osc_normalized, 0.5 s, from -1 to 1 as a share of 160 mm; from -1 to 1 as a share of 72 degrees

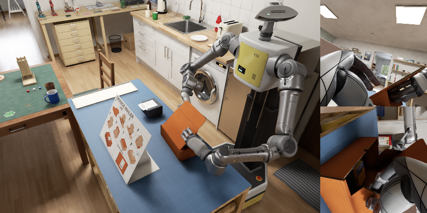R 584 -46 126, 78 2 -63, -3 100 0, 0, tips 18 43 131, 24 55 134, 6 57 134, -12 62 132. L 605 156 162, -33 -89 -31, -66 45 -59, 38, tips 13 -18 134, 25 -73 136, 6 -72 136, -11 -74 131. Base. Camera 1136 894 992, -34 -73 -59, -90 43 -1

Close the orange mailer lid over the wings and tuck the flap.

[0.000, -0.002, 0.000, 0.000, 0.000, 0.000, 1.00, 0.000, 0.000, 0.006, 0.000, 0.000, 0.000, 0.000, 0.000, 0.000, 0.000, -0.005, 0.001, 0.031, -0.057, 0.013, -0.059, -0.003, 0.067, 0.74, 0.000, 0.000, 0.000, 0.000, 0.060, 0.001, 0.000, 0.058, 0.001, 0.000, 0.053, 0.000, 0.000, 0.000, 0.000]
